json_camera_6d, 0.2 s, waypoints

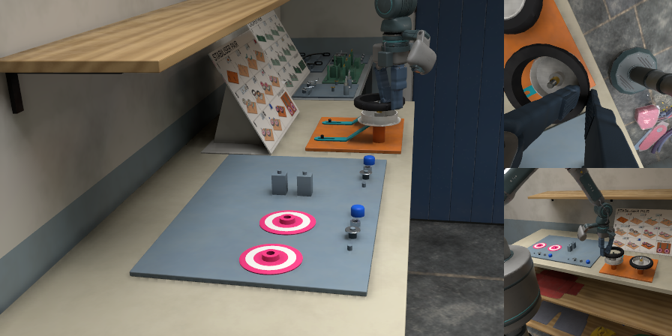R 359 -160 1597, 6 95 30, 54 22 -81, 15. Base. Camera 536, -5 -94 -34
{"arm": {"position": [0.359, -0.160, 1.597], "rotation": [0.841, -0.215, 0.496, 0.537, 0.222, -0.814], "gripper": 0.015}, "base": [0.000, 0.000, 0.000]}

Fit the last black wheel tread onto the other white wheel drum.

{"arm": {"position": [0.363, -0.147, 1.604], "rotation": [0.839, -0.222, 0.496, 0.540, 0.227, -0.811], "gripper": 0.000}, "base": [0.000, 0.000, 0.000]}
